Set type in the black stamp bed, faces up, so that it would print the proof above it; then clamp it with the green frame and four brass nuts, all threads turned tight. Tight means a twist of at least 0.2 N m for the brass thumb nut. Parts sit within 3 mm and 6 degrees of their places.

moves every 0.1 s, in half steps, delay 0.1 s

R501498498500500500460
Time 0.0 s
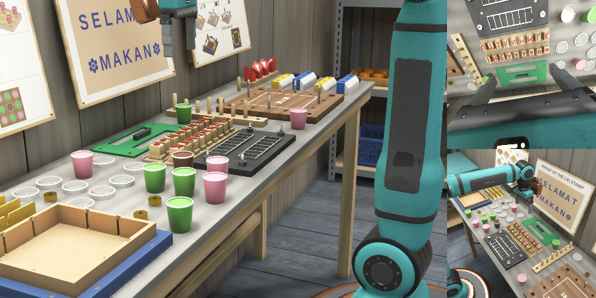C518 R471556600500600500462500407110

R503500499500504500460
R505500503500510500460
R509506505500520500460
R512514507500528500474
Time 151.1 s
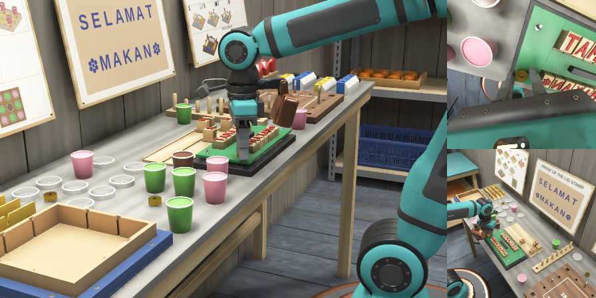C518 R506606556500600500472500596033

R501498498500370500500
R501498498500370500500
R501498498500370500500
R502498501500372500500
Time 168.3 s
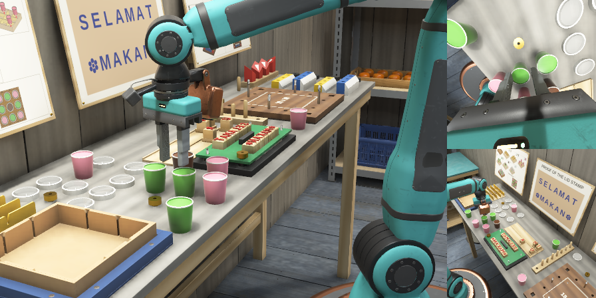C518 R469597518500600501418499558038

R462510461500470500500
R479514477499480502500
R492518489
R501514498
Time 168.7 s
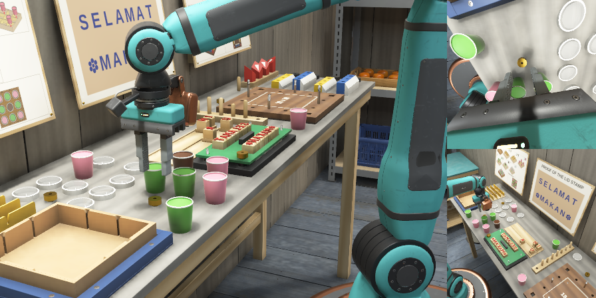C518 R463600512500600501410500543038

hold
hold
hold
R502510501
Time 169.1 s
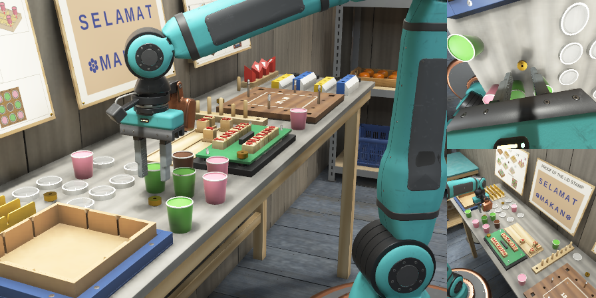C518 R463601512499600500409500542038

R501524503500502500500
R499540502
R499548502
R501548503
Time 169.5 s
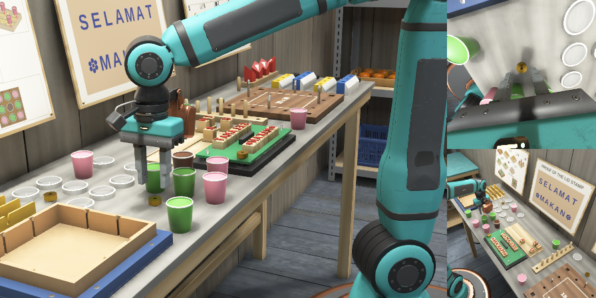C518 R463607512500600500410500543038

R502540501
R502528501
R503520499
hold
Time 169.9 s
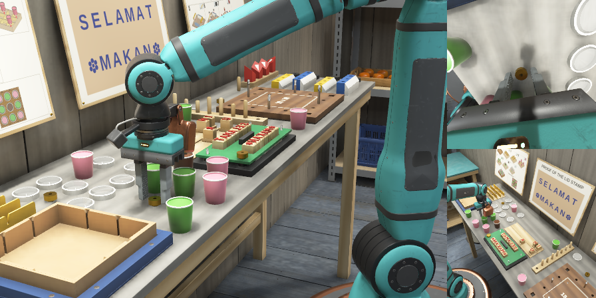C518 R463614512500600500410500543038

hold
hold
R502498501500500500476
hold
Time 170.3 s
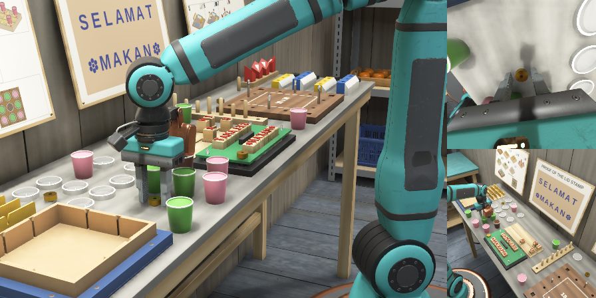C518 R463614512500600500410500543035

hold
hold
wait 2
R502482501
R502462501
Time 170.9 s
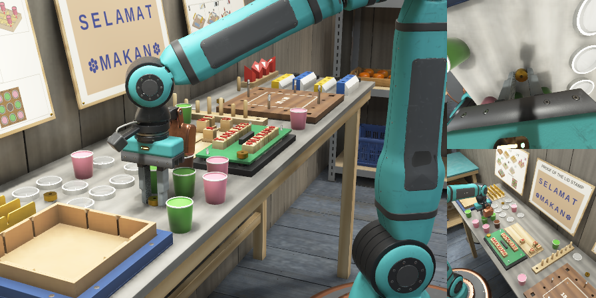C518 R463614512500600500410500543025

R502428501
R504404505500498500500
R516416529500488500500
R528446557500476500500
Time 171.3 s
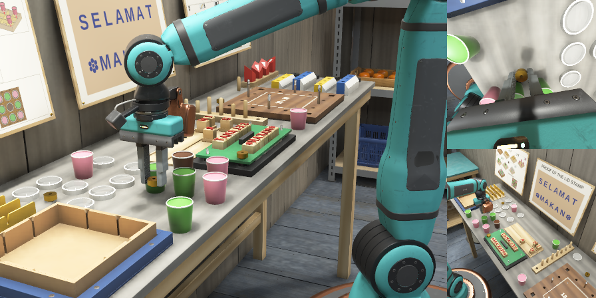C518 R463600513500600500409500541025

R536476579500464500500
R542488590500460500500
R544492593503458499500
R546494594503458499500
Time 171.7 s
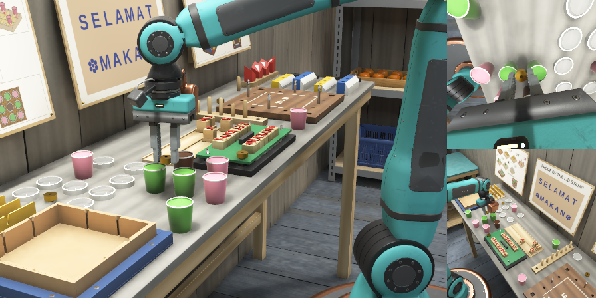C518 R470597528500600499402500519025

R546496594503458499500
R544496593502458501500
R544498593502458501500
R544500593502458501500
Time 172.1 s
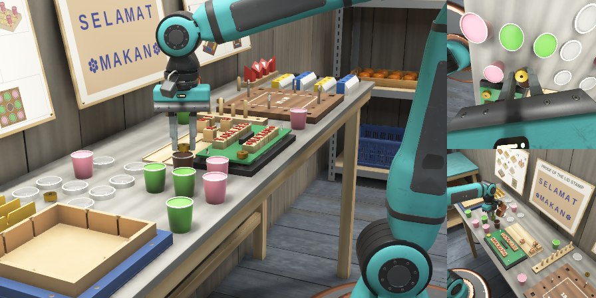C518 R477597544500600499400500494025

R545502596502458501500
R542504592503458499500
R538506580503464499500
R531510563503472499500
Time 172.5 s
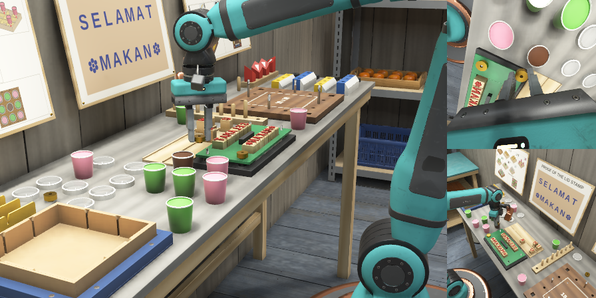C518 R484597560500600499405499469025

R520514538
R511518517500492500500
R503514504
hold
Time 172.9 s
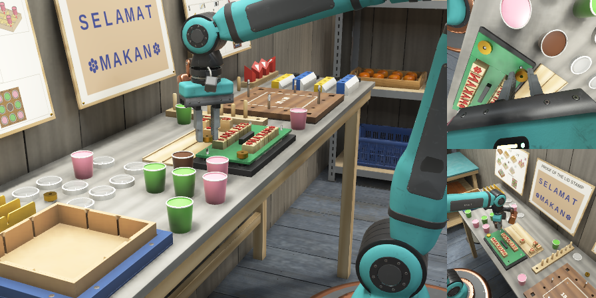C518 R487600565500600499407500462025

hold
hold
R503498499502460501500
R502498501502420501500
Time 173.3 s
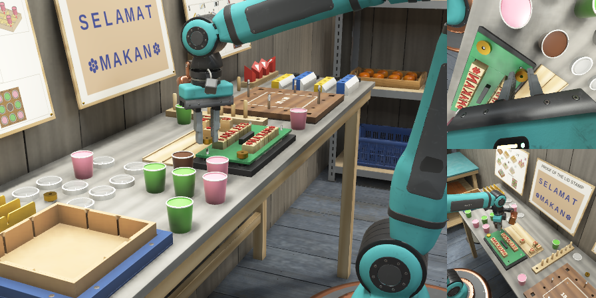C518 R486601565500600500410500457025

R502498501500392500500
R502498501500386500500
R501498498500384500500
R503498499500384500500
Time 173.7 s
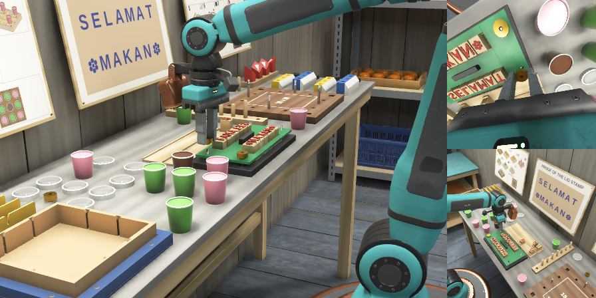C518 R486601565500600500456500410025

R503498499500384500500
R503498499500384500500
R501498498500384500500
R501498498500384500500
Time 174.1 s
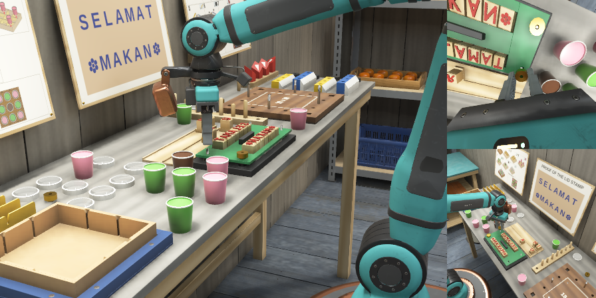C518 R487601565500600500526500403025

R500498500500384500500
R502498501498386499500
R502506501498406499500
R503512499500430500500
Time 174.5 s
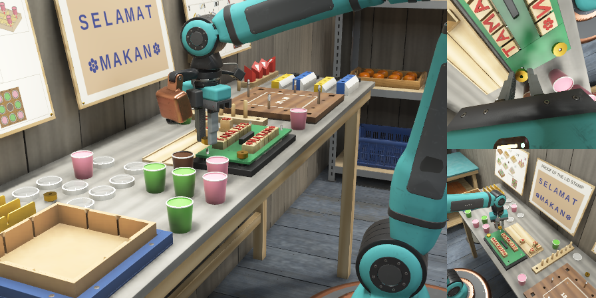C518 R487601565500600500581500441025

R503518499500448500500
R503516499500456500500
R500516500500470500500
R500512500
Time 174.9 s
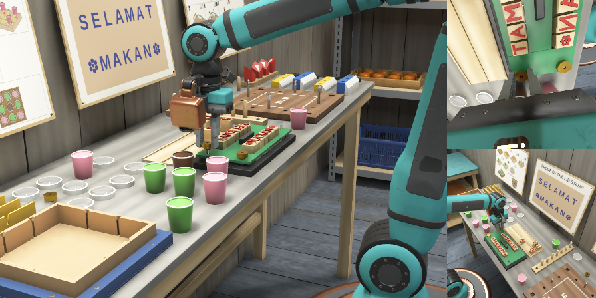C518 R487604565500600500594500466025

R501508498
R503502499
hold
hold
R503500499500544500500
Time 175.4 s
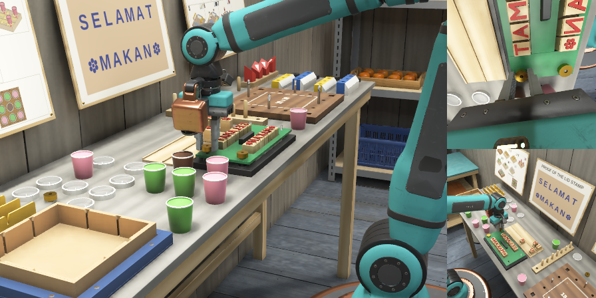C518 R487605565500600500595500468025

R503500499500590500500
R503500499500624500500
R503500499500632500500
R503500499500634500500
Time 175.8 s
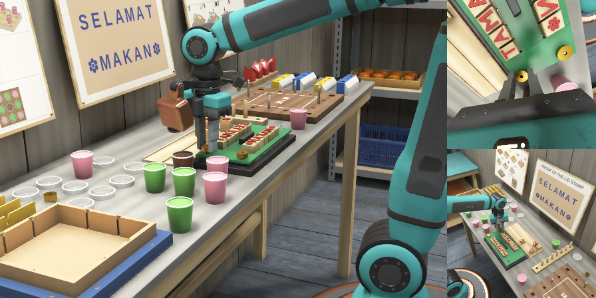C518 R487605565500600500558499419025

R503500499500634500500
R503500499500632500500
R503500499500632500500
R503500499500632500500
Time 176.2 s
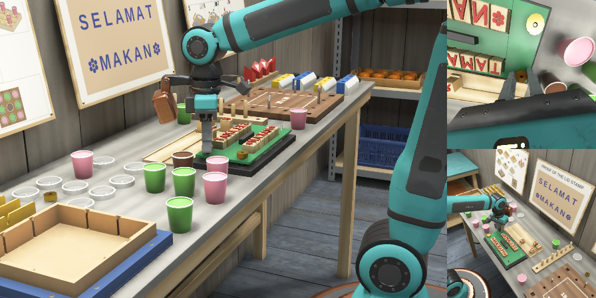C518 R487605565500600499481500402025

R501500498500634500500
R501500498500634500500
R503500499500632500500
R503500499500632500500
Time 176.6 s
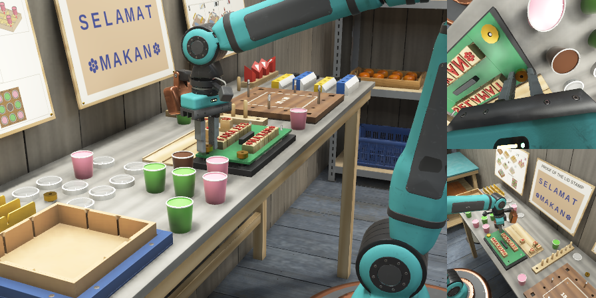C518 R487605565500600500416500446025

R503500499500632500500
R503500499500634500500
R503500499500632500500
R503500499500632500500
